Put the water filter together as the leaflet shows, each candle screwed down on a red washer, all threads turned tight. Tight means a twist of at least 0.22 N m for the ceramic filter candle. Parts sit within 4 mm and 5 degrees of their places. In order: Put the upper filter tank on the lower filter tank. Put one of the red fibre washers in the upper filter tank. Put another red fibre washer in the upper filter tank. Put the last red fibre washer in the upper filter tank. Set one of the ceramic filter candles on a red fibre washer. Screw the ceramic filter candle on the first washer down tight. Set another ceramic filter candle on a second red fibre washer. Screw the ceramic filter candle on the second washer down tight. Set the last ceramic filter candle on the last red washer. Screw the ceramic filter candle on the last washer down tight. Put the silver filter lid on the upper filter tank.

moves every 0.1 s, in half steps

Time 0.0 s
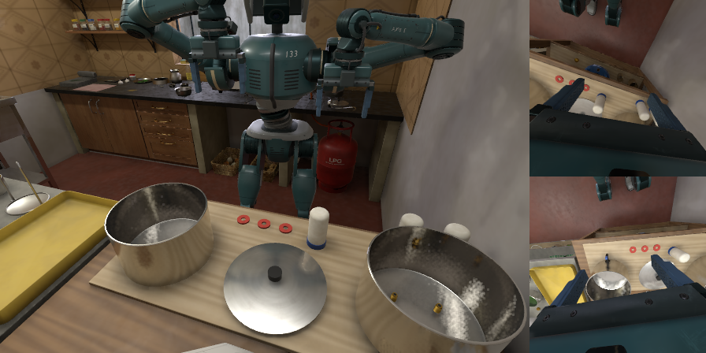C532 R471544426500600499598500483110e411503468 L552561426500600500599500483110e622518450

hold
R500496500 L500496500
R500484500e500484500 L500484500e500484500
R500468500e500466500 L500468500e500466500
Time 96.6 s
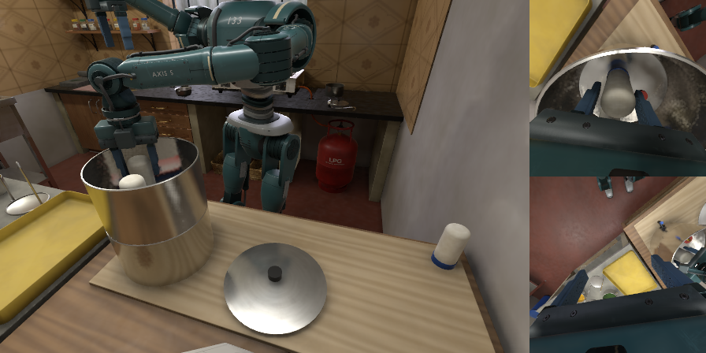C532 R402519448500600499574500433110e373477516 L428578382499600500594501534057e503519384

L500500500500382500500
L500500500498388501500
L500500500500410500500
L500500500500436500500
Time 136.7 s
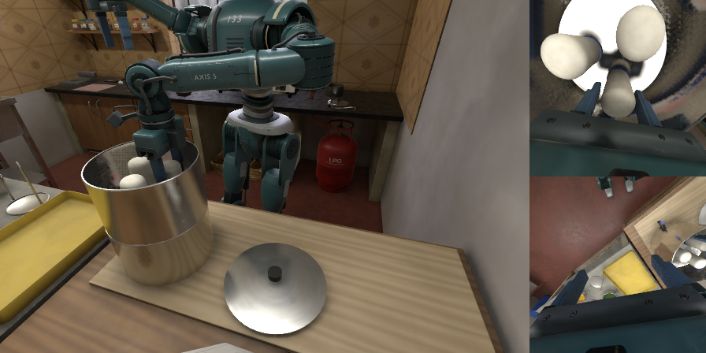C532 R402519448500600499574500433110e373477516 L447578376499600500524500597056e522520382

hold
hold
L500500500500502500482
hold
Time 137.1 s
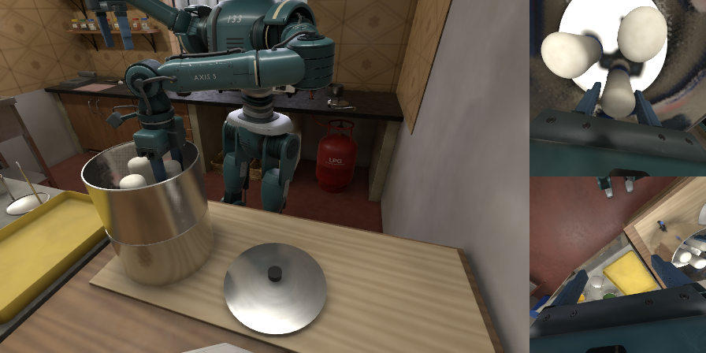C532 R402519448500600499574500433110e373477516 L447578376499600500523500597052e522520382

hold
hold
L500500500500506500500
L500500500500538500500
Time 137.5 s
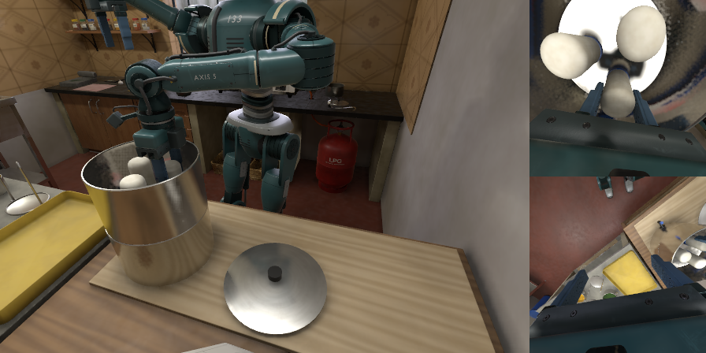C532 R402519448500600499574500433110e373477516 L447578376499600500525500597048e522520382

L500500500500576500500e497494499
L500500500500602500500
L500500500500614500500
L500500500500620500500
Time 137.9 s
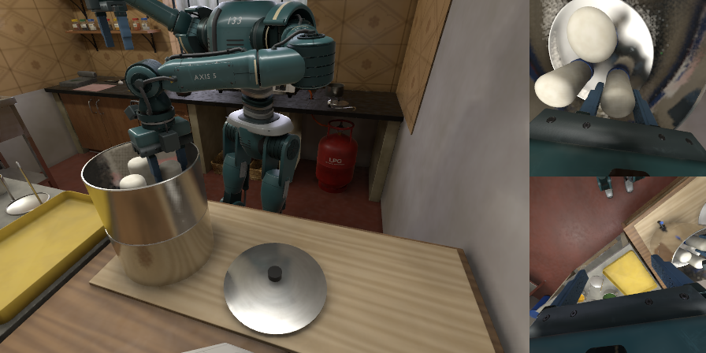C532 R402519448500600499574500433110e373477516 L447578376499600500581500559048e522520382

L500500500500620500500e500496500
L499500498499620498500
L499500498497620499500
L499500498497620499500
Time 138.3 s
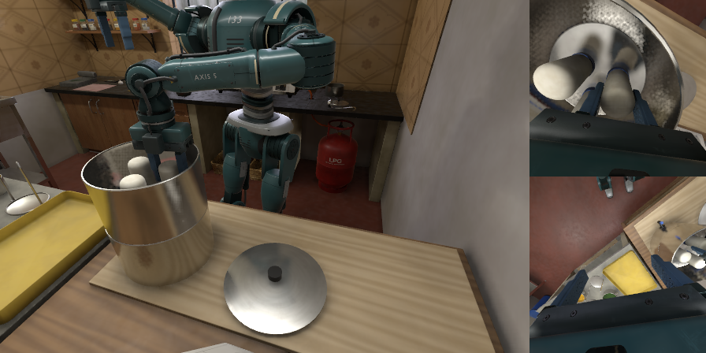C532 R402519448500600499574500433110e373477516 L447578376499600500597501474048e522520382

L499500498499620498500e500496500
L499500498499620498500
L499500498497622499500
L499500498497620499500e500496500
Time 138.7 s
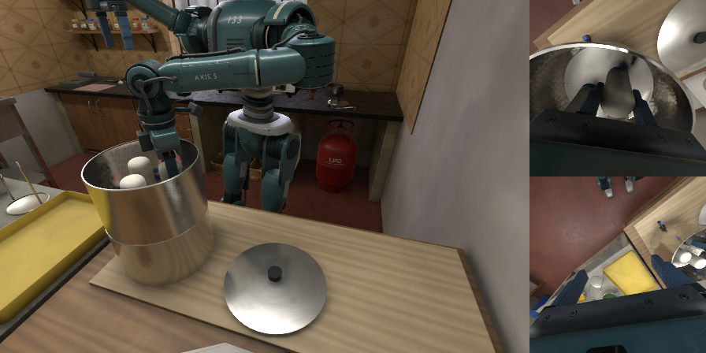C532 R402519448500600499574500433110e373477516 L447579376499600501540501408048e522520382

L499500498497618499500
L499500498497620499500
L499500498497622499500e500498500
L500500500498620501500
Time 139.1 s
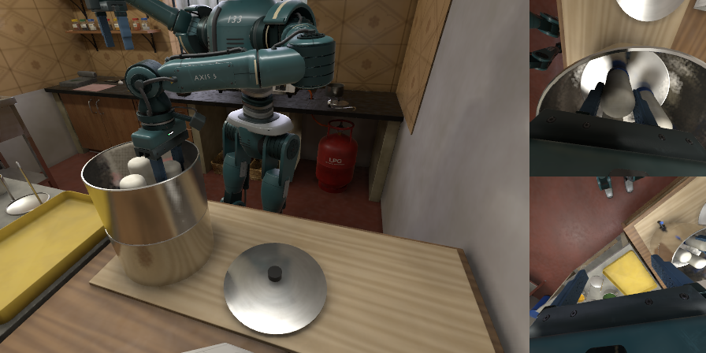C532 R402519448500600499574500433110e373477516 L447579376499600501454500411048e522520382

L500500500498620501500
Re502500499 L500500500498620501500e500494500
L500498500498620501500
L500498500498620501500
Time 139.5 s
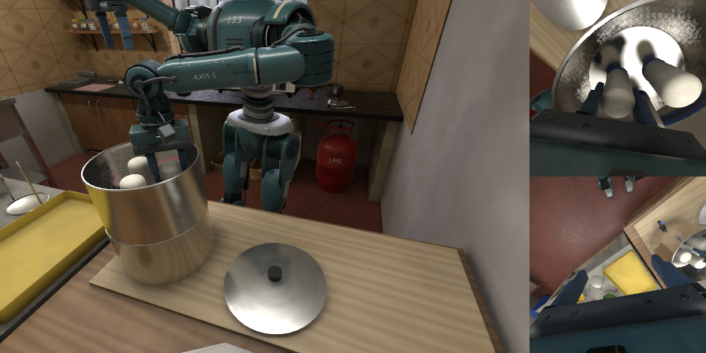C532 R402519448500600499574500433110e373477516 L447579376500600501402500481048e522519382

L500498500498620501500
L500498500498620501500e504496500
L500498500498620501500
L500498500498608501500
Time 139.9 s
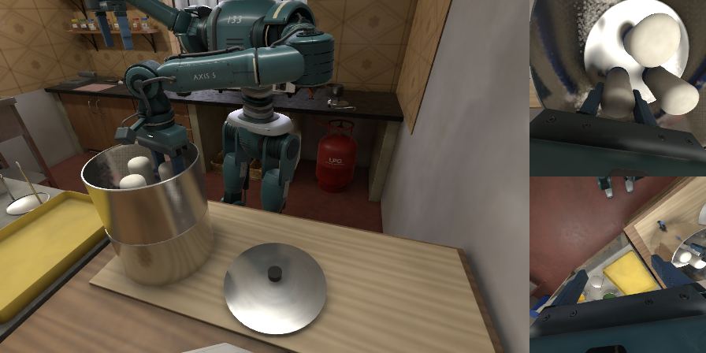C532 R402519448500600499574500433110e373477516 L447579376500600500423500564048e522519382

L500498500498596501500
L500498500498574501500e502492499
L500498500498550501500
L500498500500528500500
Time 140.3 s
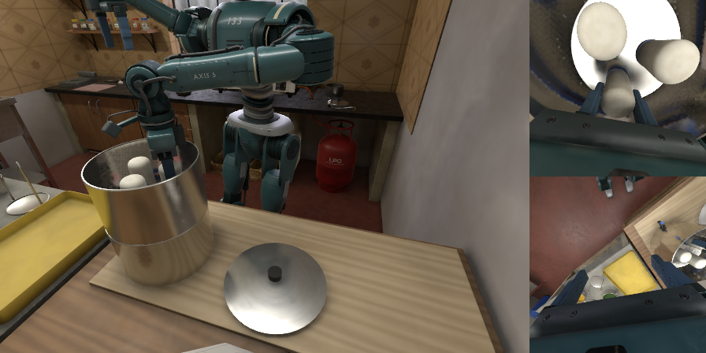C532 R402519448500600499574500433110e374477516 L447579376500600500469500595048e522518382

L500498500500514500510
L500498500500506500509
hold
hold
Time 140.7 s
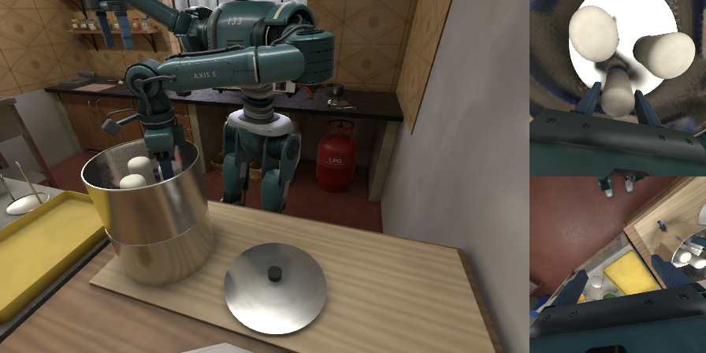C532 R402519448500600499574500433110e374477516 L447578376500600500475500597057e522518382

L500502500500494500500
L500502500500464500500
L500500500500430500500
L500500500500408500500
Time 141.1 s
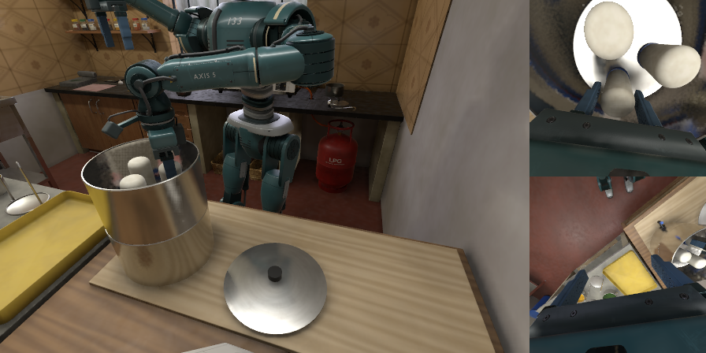C532 R402519448500600499574500433110e374477516 L447578376500600500451500587057e522519382

L500500500500396500500e500496500
L500500500500392500500
L500500500500392500500
L501502502500392500500
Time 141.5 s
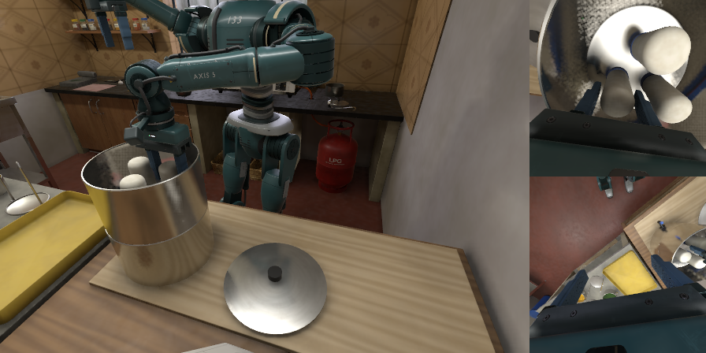C532 R402519448500600499574500433110e373477516 L447579376500600500404500527057e522519382

L500500500499396503500e504498500
L500500500499412503500
L500500500500438500500
L500500500502466499500
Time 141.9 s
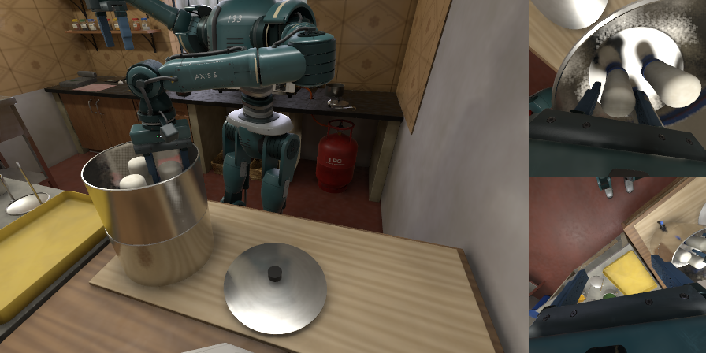C532 R402519448500600499574500433110e373476516 L447579376499600500407499464057e522519382

hold
hold
hold
L500500500500500500481
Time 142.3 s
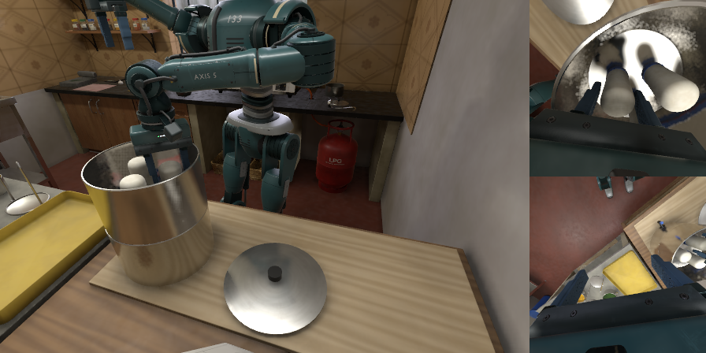C532 R402519448500600499574500433110e373476516 L447579376499600500409499459056e522519382

hold
hold
hold
L500500500500522500500
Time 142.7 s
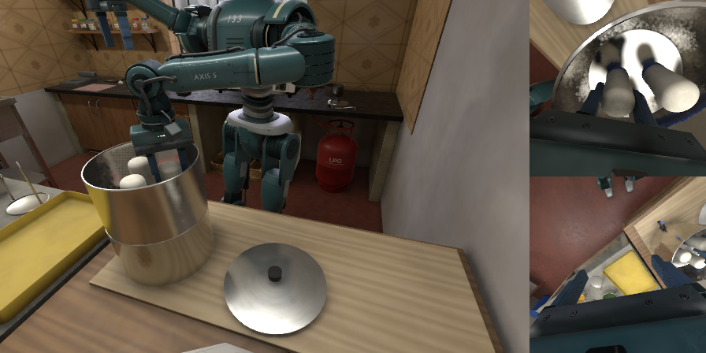C532 R402519448500600499574500433110e373476516 L447579376499600500408499461047e522519382

L500502500500556500500
L500502500498586501500
L500504500498606501500e497496499
L500504500497612499500
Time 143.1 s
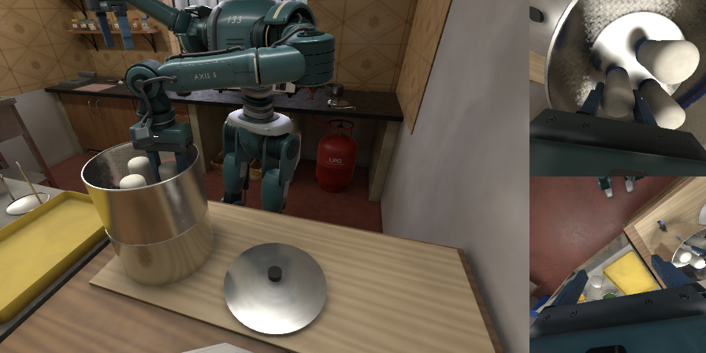C532 R402519448500600499574500433110e373477516 L447579376499600500403499526047e522519382

L500506500497614499500
L500506500500608500500
L500506500500594500500
L500506500499570498500e500496500
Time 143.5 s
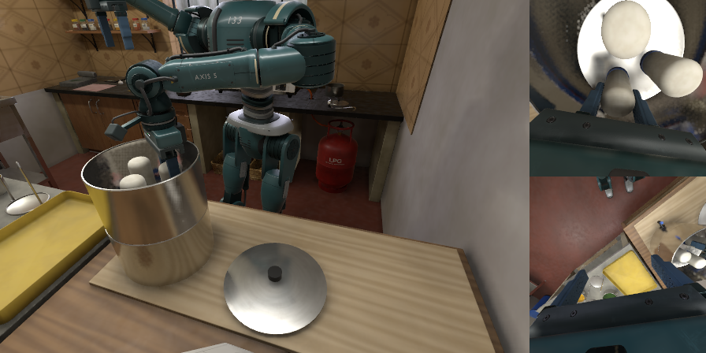C532 R402519448500600499574500433110e373477516 L447579376499600500447499585047e522520382

L500506500499544498500
L500506500499524498500
L500506500499514498500
hold
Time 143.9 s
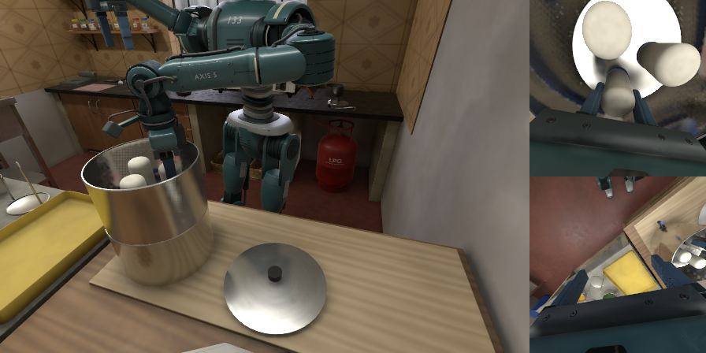C532 R402519448500600499574500433110e373477516 L447579376499600500461499592047e522519382

hold
L500500500500500500500
hold
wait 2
L500500500500500500511
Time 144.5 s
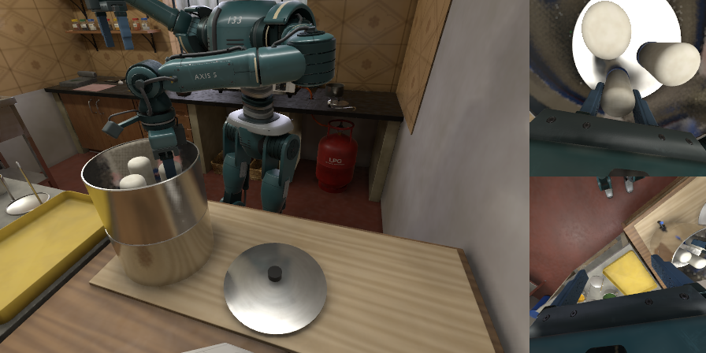C532 R402519448500600499574500433110e373477516 L447579376499600500461499592047e522519382

hold
hold
hold
hold
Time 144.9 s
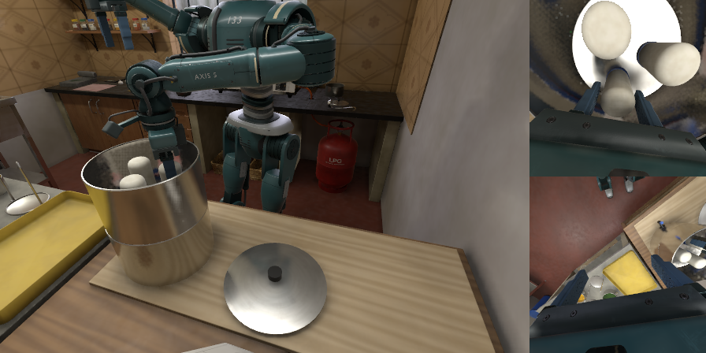C532 R402519448500600499574500433110e373477516 L447579376499600500461499592058e522519382

L500490500500502500500
L500476500
L499446498
L503420496500498500500
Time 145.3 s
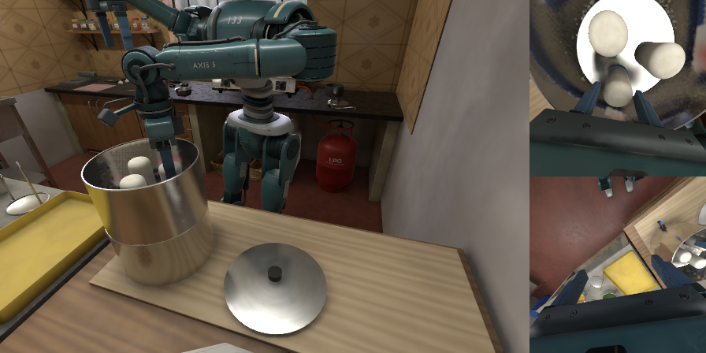C532 R402519448500600499574500433110e373477516 L447570376499600500462500592058e523517381

L517410489500494500500
L533422481500490500500
L558442469500482500500e549474505
L579464456502474499500
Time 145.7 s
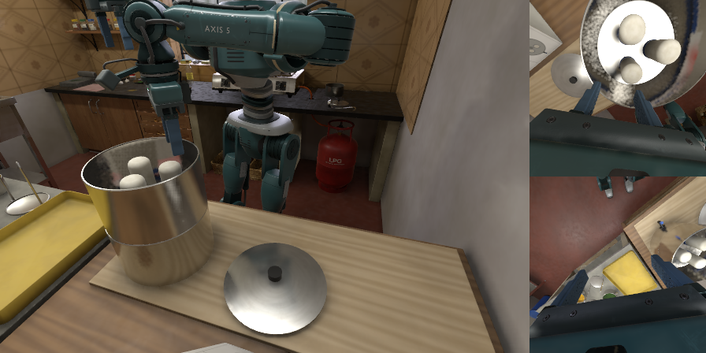C532 R402519448500600499574500433110e373477516 L457555371499600500452500588058e529510382

L595492448502466499500
L602516445499460498500
L604540444499458498500
L600556446500456500500
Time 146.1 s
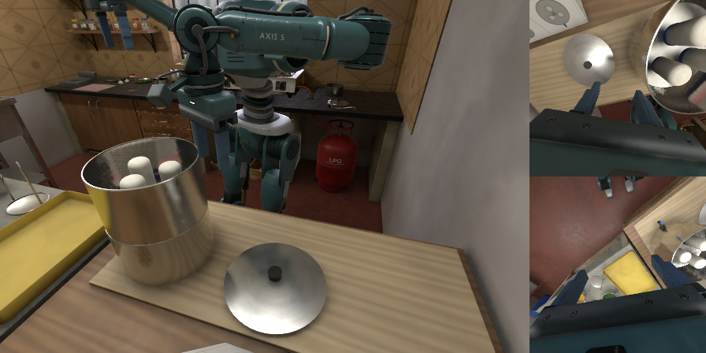C532 R402519448500600499574500433110e373477516 L478560359499600500428499570058e546513385

L593570449500456500500
L584582454500458500500e551518522
L573594462500458500500e537514515
L564602466500458500500
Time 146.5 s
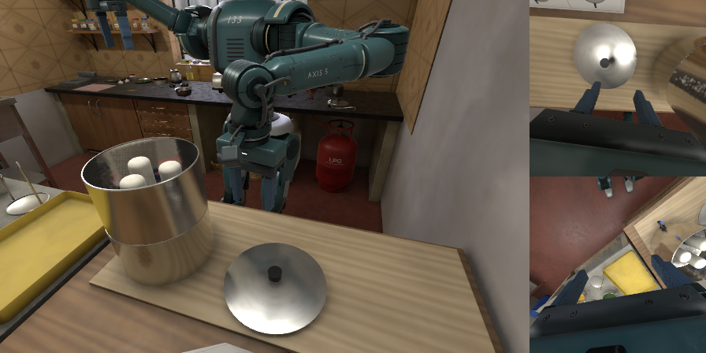C532 R402519448500600499574500433110e373477516 L495579349499600501410498543058e558517390

L553612471499462498500
L541616480499466498500
L525612488498476501500
L514606493498486501500
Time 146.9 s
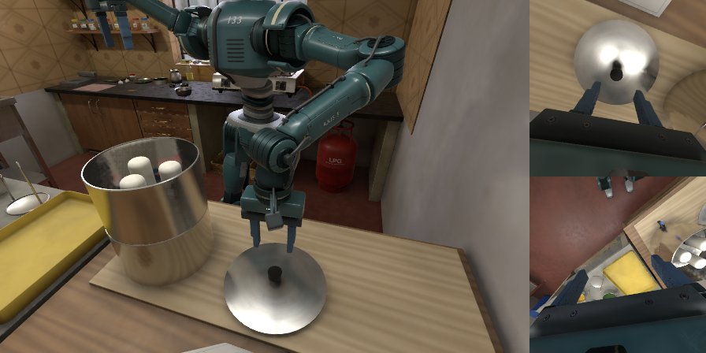C532 R402519448500600499574500433110e373477516 L503603345499600500402499522058e558523391

L505580497
L500550500
L498522501
L500508500
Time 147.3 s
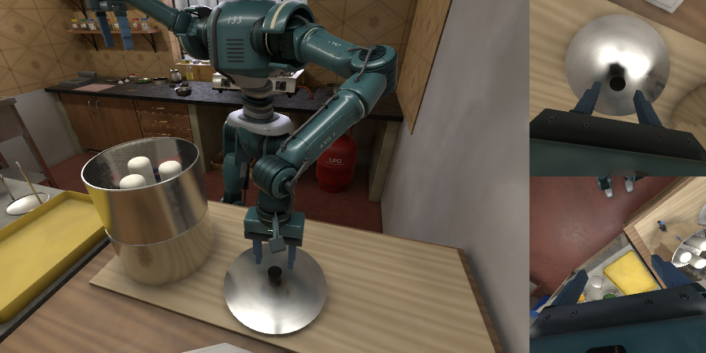C532 R402519448500600499574500433110e373477516 L503613345499600500402499521058e555527390

hold
hold
L501510502
L501522502
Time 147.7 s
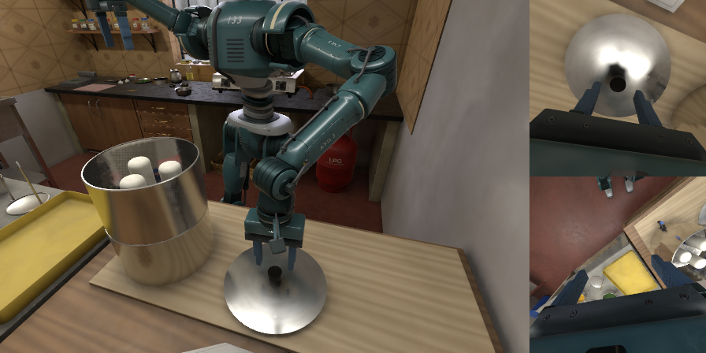C532 R402519448500600499574500433110e373477516 L503615345499600500402499521058e555527390

L501538502e487508495
L500546500e481512494
L500538500
L500526500
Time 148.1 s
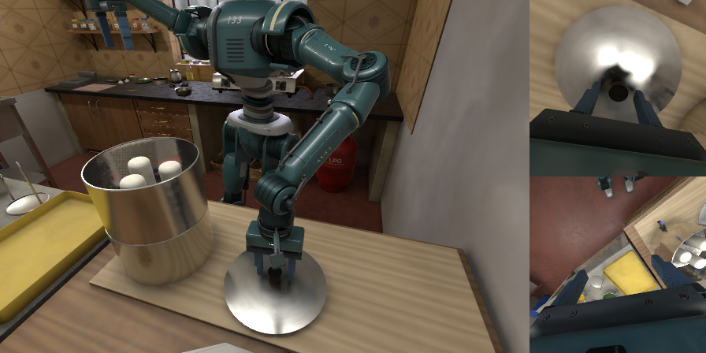C532 R402519448500600499574500433110e373477516 L503623345499600500402499521058e552530389

L500512500
hold
L500500500
L500500500500500500462
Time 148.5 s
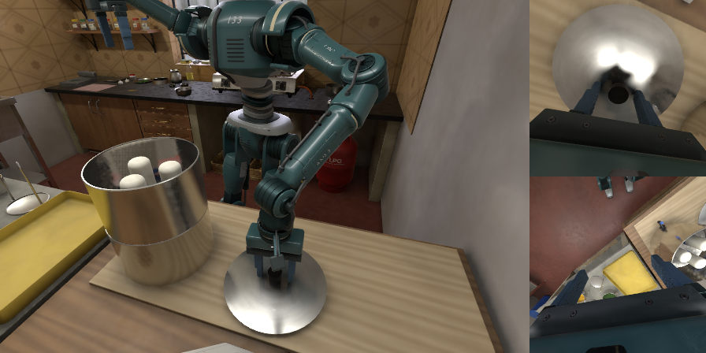C532 R402519448500600499574500433110e373477516 L503624345499600500402499521058e552531388

hold
hold
hold
hold
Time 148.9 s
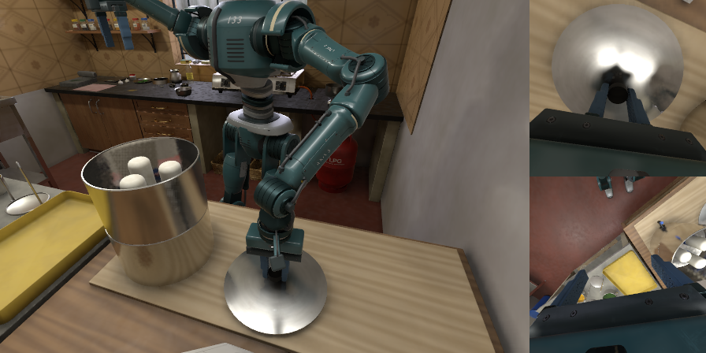C532 R402519448500600499574500433110e373477516 L503624345499600500402499521032e551531388

L500500500
hold
hold
L500484500
L500464500
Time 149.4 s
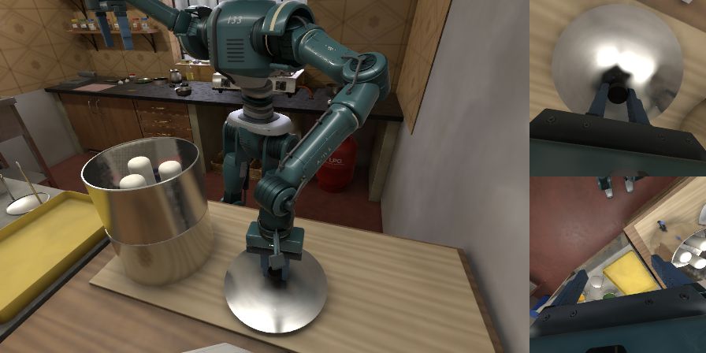C532 R402519448500600499574500433110e373477516 L503622345499600500402499521031e552530389

L499434498
L497408499
L497392499
L498388501
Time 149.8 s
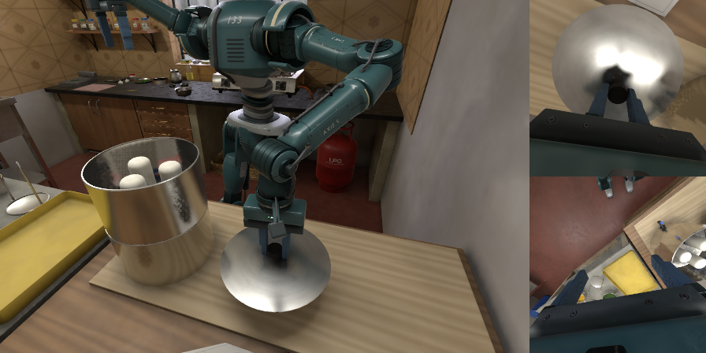C532 R402519448500600499574500433110e373477516 L503602345499600500402499521031e558524390

L499386498
L499386498
L497386499e511472504
L494386501e507474501
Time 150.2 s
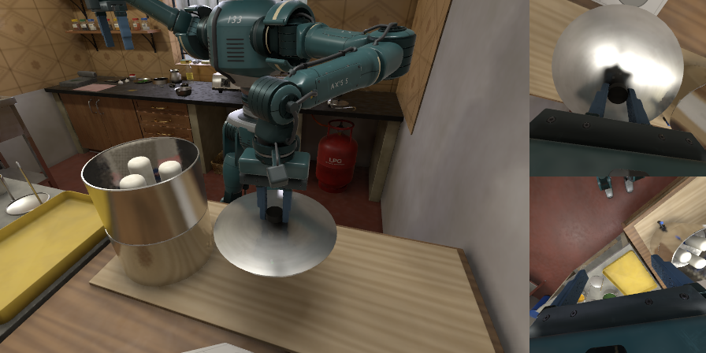C532 R402519448500600499574500433110e373477516 L503578345499600500402499521031e562518392

L485388505503498501500e493476499
L474392511e485478492
L451400518500500500500e471474486
L431416528e459476480
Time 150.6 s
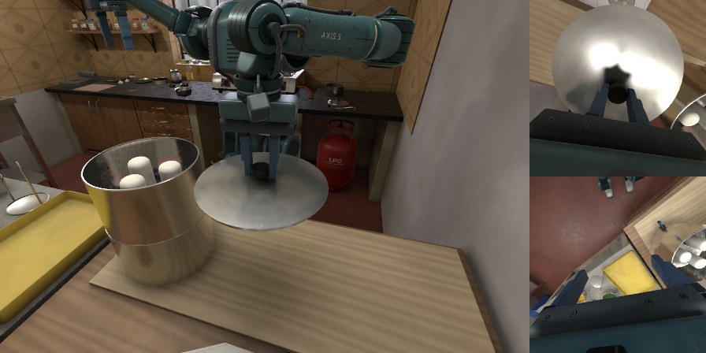C532 R402519448499600499574500433110e373477516 L496556348499600500402499521031e559513391

L415436536
L405454538
L398468542
L396478543
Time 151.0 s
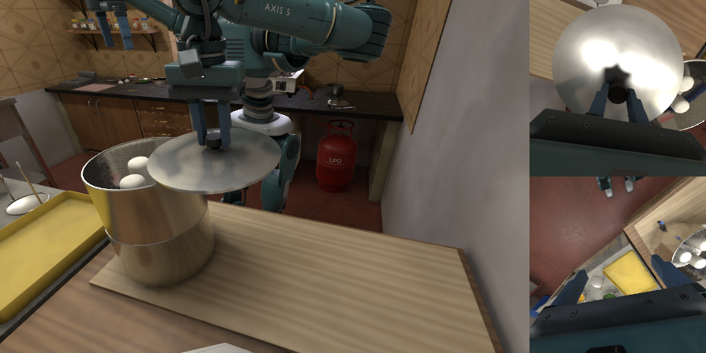C532 R402519448500600499574500433110e373477516 L476547357499600500402499521031e545509385

L395490545e425486484
L395500545e420484488
L397506545
L396512543
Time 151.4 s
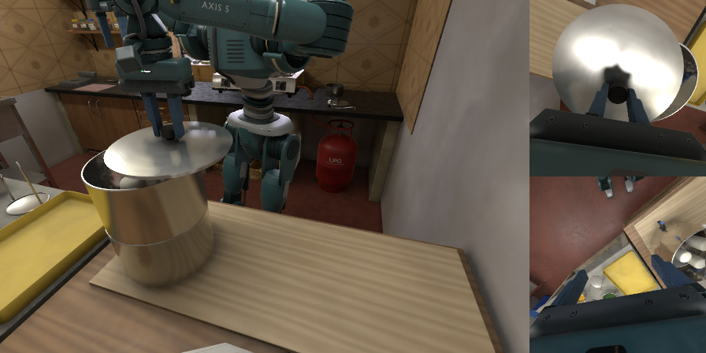C532 R402519448500600499574500433110e374477516 L453547366500600500402500521031e528507382

L402520542
L414524538498500501500
L437524527
L465520515
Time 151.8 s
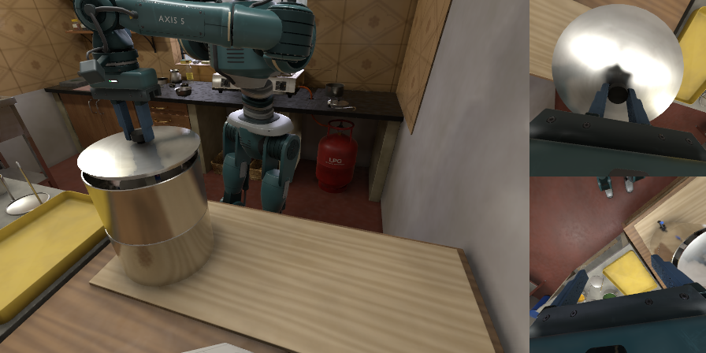C532 R401519448500600499574500433110e374477516 L437552373500600500402500521031e512508383

L487512506
L498502501
hold
hold
L500498500
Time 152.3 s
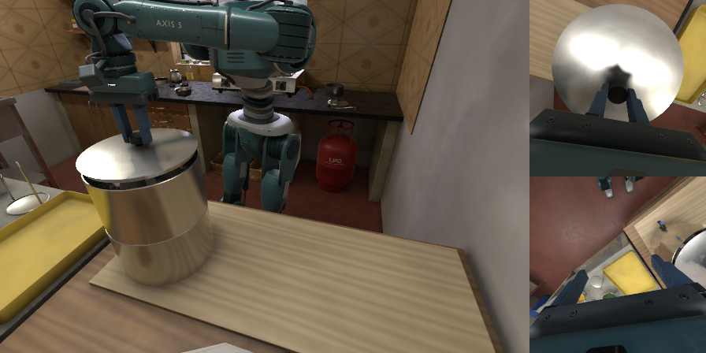C532 R402519448500600499574500433110e374477516 L436553373499600500402499521031e510509383

L501502502503500496500
L504508503506500495500
L501510502508500494500
L500508500506500495500
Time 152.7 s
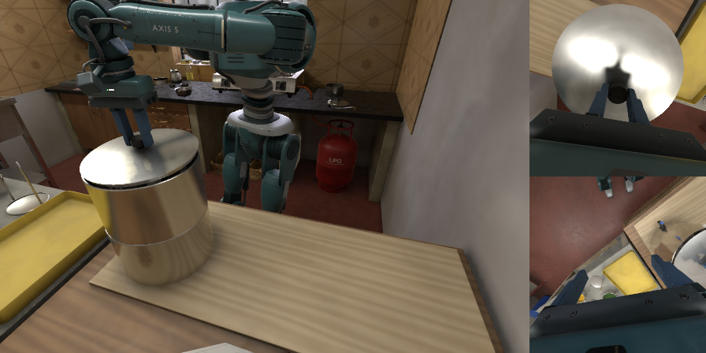C532 R402519448500600499574500433110e374477516 L436555374503600504402502521031e509510383

L500504500
L500502500
L499502498
L498500496
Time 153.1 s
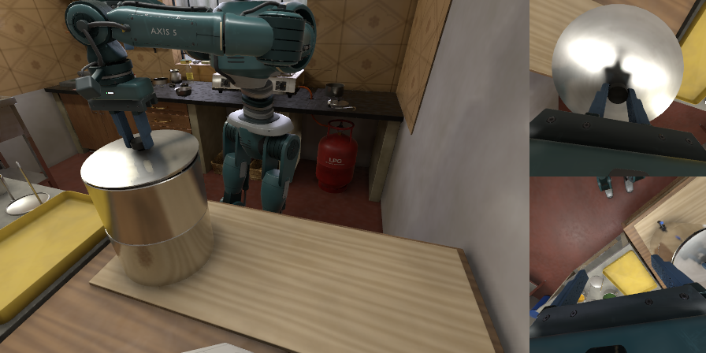C532 R402519448500600499574500433110e374477516 L436556373504600505402503521031e508510383

L496498497
L496498497e494492501
L499502498496500502500
L500506500496500504500
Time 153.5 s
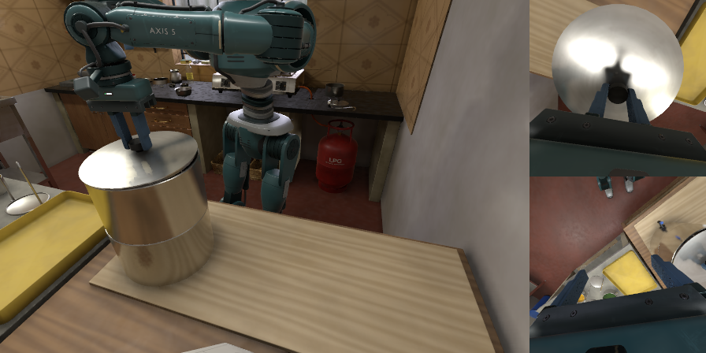C532 R402519448500600499574500433110e373477516 L436557373503600503402502521031e507509383

L501508502494500505500
L502508504494500505500
L504508503496500504500
L503506501
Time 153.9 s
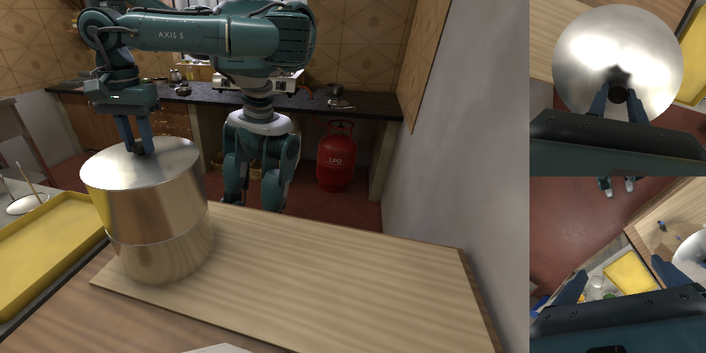C532 R402519448500600499574500433110e373477516 L436558373499600500402499521031e510511383

hold
hold
L500498500
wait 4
L500500500500500500529
hold
